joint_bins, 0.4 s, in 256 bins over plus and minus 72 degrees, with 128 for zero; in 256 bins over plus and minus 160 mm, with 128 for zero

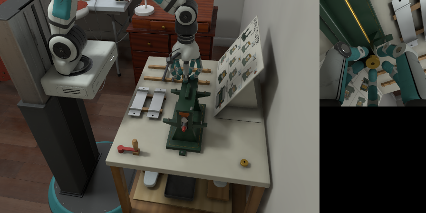R joints -2 10 117 0 53 -97, 504 20 192, -1 0 -100, -17 99 0, 36, tips 0 -26 146, 25 -8 146, 16 21 147, -15 21 147, -25 -9 146. Torso joints 668. Base. Camera 614 -864 835, -18 72 -67, 98 20 -5

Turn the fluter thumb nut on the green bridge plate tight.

128 128 128 128 128 48 52 128 130 128 126 129 128 126 126 128 129 125 128 130 129 128 128 128 128 128
